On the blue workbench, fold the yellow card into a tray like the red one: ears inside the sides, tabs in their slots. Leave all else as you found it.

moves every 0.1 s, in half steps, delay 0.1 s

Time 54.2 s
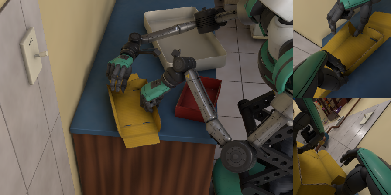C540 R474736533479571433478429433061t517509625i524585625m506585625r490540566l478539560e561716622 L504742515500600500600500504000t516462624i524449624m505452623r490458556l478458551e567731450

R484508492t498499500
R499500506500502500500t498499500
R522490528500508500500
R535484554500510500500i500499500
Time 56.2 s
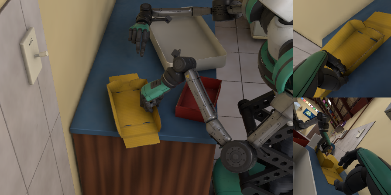C540 R494731586489567427490426434036t515522624i524572625m506572625r490540566l479539559e580714640 L504742515500600500600500504000t516462624i524449624m505452623r490458556l478458551e567731450

R497502500t500498500i500501500m501501500
Rt500498501i500500501l500500501
Ri500499500e498490504
Re497476512
Re496466518
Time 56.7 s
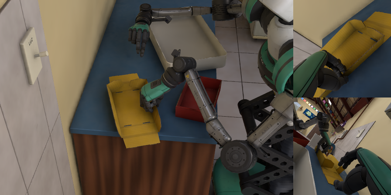C540 R494731586489567427490426434037t515521625i524572626m507573625r490540566l479539560e580714640 L504742515500600500600499504000t516462624i524449624m505452623r490458556l478458551e567731450

Re495464517
Re497464515
Re494466512
Re493470511
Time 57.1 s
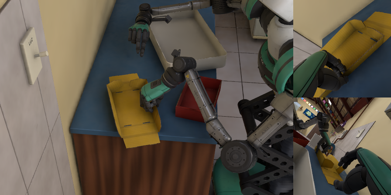C540 R494731586489567427490426434036t515521625i524572625m507573625r490540566l478539560e579706644 L504742515500600500600500504000t516462624i524449624m505452623r490458556l478458551e567731450

Re493472508
hold
hold
hold
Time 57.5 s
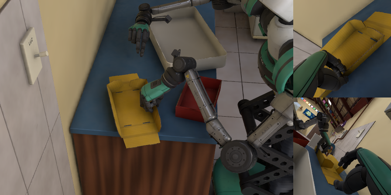C540 R494731586489567427490426434036t515521625i524572625m507573625r490540566l478539560e578701645 L504742515500600500600500504000t516462624i524449624m505452623r490458556l478458551e567731450

hold
R477506462t500498500i500503500m500502501e478520482 L503526500498486497500
R458510424502498499500e459542458 L503530500498476497500
R447514407t500495499i500505500m500504500e450552443 L503530500499482496500
R445514408503500500500t500498500i500501500m500501500e452550436 L503530500499492496500
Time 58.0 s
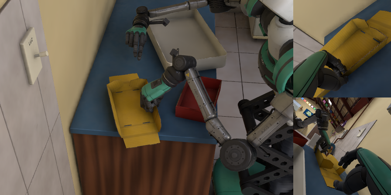C540 R490732578490567427491426433039t515520625i524574625m507574626r490540566l478539560e574705641 L504742515500600500599500513000t515462624i523450624m505451623r490458556l478458551e567731452

R447512410t500495500i500505500m500505500e453544430
R449510413503502500500t500498500i500502500m500502500e454528435 L504526502
R453508418503508498500t500494500i500506500m499506500
R457504427504514499500t500498500i500501500m499502500
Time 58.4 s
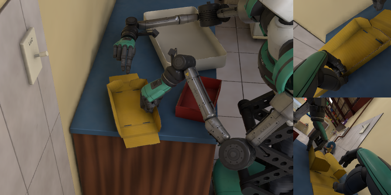C540 R479734559491569428491427432048t515515625i524578626m507579625r490540566l478539560e563714627 L504743515500600500599499517000t515462624i523450624m505451623r490458556l478458551e566732453

R463500437503522500500t500494500i500505500m500505500
R471496444501524502500t500498500i500502500m500502500
R490498449t500496500i500504500m500504500
R507500451500502500500
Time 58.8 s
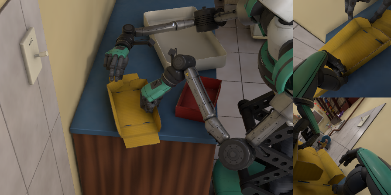C540 R472734545482570431482429432058t515510625i524583626m506583625r490540566l478539560e560716621 L504743515501600500599499517000t515462624i523450624m505451623r490458556l478458551e566732453

R513506449500492500500e490500485
R508510445500488500500
R493512449500486500500
R482514455500486500500
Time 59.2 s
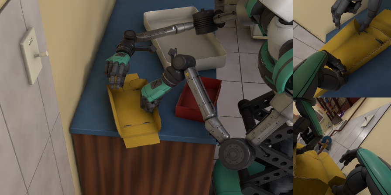C540 R474735534484570431484429431062t515508625i524585626m506585625r490540566l478539560e558716617 L504743515501600500599499517000t515462624i523450624m505451623r490458556l478458551e566732453

R477514467
R478510479
R485506491
R496500501
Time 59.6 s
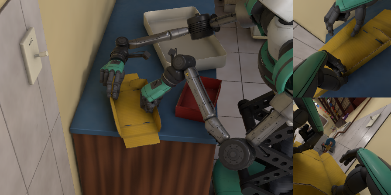C540 R470737527488570430488429431063t516508625i524585626m506585625r490540566l478539560e552716607 L504743515501600500599499517000t515462624i523450624m505451623r490458556l478458551e566732453

R513496526500506500500t498502500
R527488553500510500500m500499500
R521486572500510500500t500505500i500498500m500497500l500500499e540500573
R510490577499502498500t500510500i500495500m500495500r500500497l501500497e524492550
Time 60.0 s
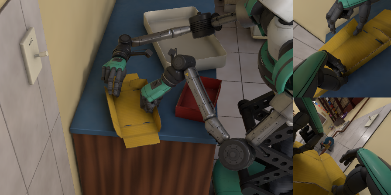C540 R473736531486571431486429431062t515509625i524585626m506585625r490540566l478539560e556717614 L504743515501600500599499517000t515462624i523450624m505451623r490458556l478458551e566732453

R505500577497488500500t500501500i500498500m500498500r500500501l501500500e505488519
R508506581497476500500t500503500i500498500m500497500r500500501e492486499
R512500580497474500500t500509499i500495500m500494499r500500499l500500499e489484499
R516500579497480500500t500503500m500496500r500500501l500500501e494486505
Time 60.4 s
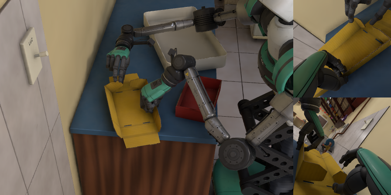C540 R475734548489570429490428431053t515514625i524582626m506581625r490540566l479539559e559714620 L504743515501600500599499517000t515462624i523450624m505451623r490458556l478458551e567731453

R518496580497488500500t500504500m500497500r500500501l500501500e504486518
R518492580497492500500t500499500i500498500l500500501e511488524
R520492581499494498500t500503500i500498500m500498500e514490527
R520492581499494498500t501509498i500494499m500495499r500500498l500500498
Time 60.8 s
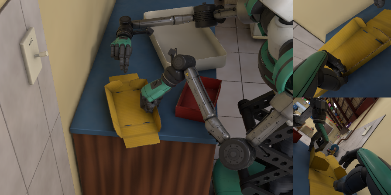C540 R479733565496568427497427432043t515519624i524577626m506577625r490540566l479539559e559712624 L504743515501600500599499517000t515462624i523450624m505451623r490458556l478458551e567731453

R519490579497496500500t500502500i500496500m500496500r499500500l501500500
R520492574497496500500t500505499i500496499m500497499r500500499
R512496547t499497501i500500501m500500501r500500501l500500501
R502500516i500501500
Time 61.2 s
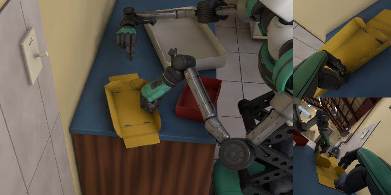C540 R484731581499567426499426433033t515524624i524572625m506572625r490540565l479539559e563710629 L504743515501600500599499517000t515462624i523450624m505451623r490458556l478458551e567732453

hold
hold
Rt500499500
hold
R494504499
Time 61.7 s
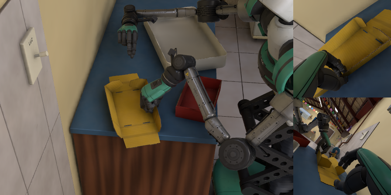C540 R485731583499567426500426433036t515522624i524572625m506573626r490540566l479539559e563710629 L504743515501600500599499517000t515462624i523450624m505451623r490458556l478458551e566732453

hold
hold
hold
R498486497490496497500 L505498493510500500500
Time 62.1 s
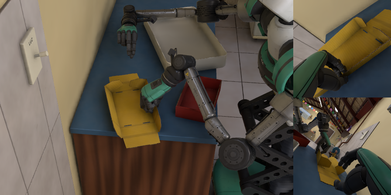C540 R484731583499567426500426433037t515521624i524572625m506573626r490540566l479539559e562710629 L504743515501600500599499517000t515462624i523450624m505451623r490458556l478458551e566732453

R498470494480494498500 L506472488522502503500
R498460491476492499500 L505454481533500507500
R501462492477494500500e485508474 L505448478537500509500
R502476493486496501500e489508480 L505450478540500509500
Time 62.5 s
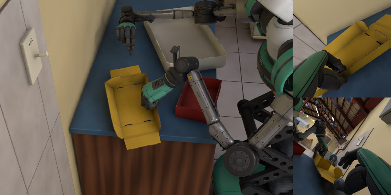C540 R484724582503556417502417444037t515521624i524572625m506573626r490540566l479539559e560710626 L505736513498598518599499516000t515462624i524449625m505450624r490458556l478458551e570733449

R503496490494498499500e498510491 L504456479537500509500
R507508461e512524499 L503474488524498504500
R514518430e523536500 L502490496
R517520428
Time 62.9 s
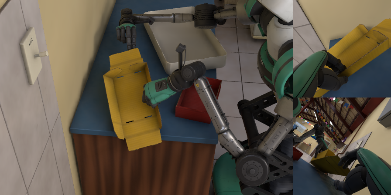C540 R485723576504553415502415447037t515521624i524572625m506573626r490540566l479539559e560713624 L505728511493592538599501516000t516461624i524449625m505450624r490458556l478458551e577736444

R513520446 L500504503497500500500
R507518474506500501500e508516494 L499518508488502497500
R502518499511500501500e503506495 L497532515478502495500
R499516508513500500500 L496536518476500496500
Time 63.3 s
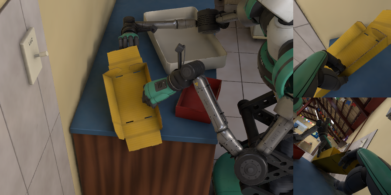C540 R487727567504555417503417445036t515521624i524572625m506573626r490540566l479539559e563718623 L505731511495594533599500516000t516462624i524449625m505451624r490458556l478458551e576736445

R498516507510500500500m500500499 L497534515478500495500
R500516500510500500500 L497532512479500496500
R502516496510500500500 L499532511479500496500
R503516490511500501500m501501500 L499532511479500496500
